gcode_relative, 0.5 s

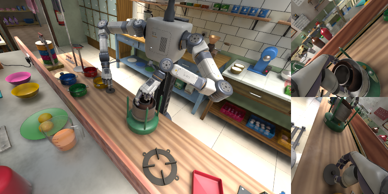R 394 -247 61, 0 0 -100, 58 81 0, 26, tips 15 26 124, 24 67 125, 6 67 125, -10 40 66, -21 39 60. L 476 162 203, 0 1 -100, -96 26 1, 91, tips 15 6 124, 24 -100 125, 6 -100 125, -10 -43 56, -22 -42 51. Base. Camera 948 474 688, -65 -42 -64, -60 79 9

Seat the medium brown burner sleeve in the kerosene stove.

T2 G91 G1 X-0.4 Y-0.3 Z-8.7 A0.0 B0.0 C0.0 S76.2
